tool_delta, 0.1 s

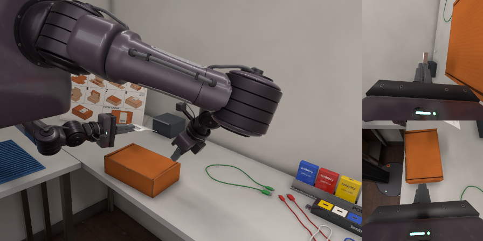R 18 445 813, -41 85 33, 58 -3 82, 0. L -149 430 976, 78 11 62, -7 99 -8, 0. Base. Camera 1387, 3 37 93, 100 -8 0

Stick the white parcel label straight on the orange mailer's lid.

R500500500500500500503 L544511476501499500501
